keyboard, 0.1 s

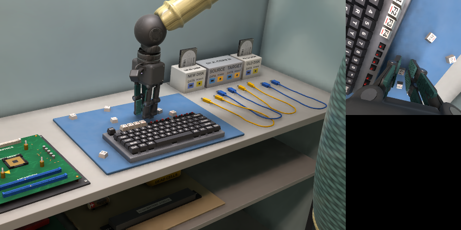R -31 576 1236, 0 100 0, -72 0 69, 21. Base. Camera 616, 4 43 90, 100 -8 0

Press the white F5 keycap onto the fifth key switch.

> f3 w1
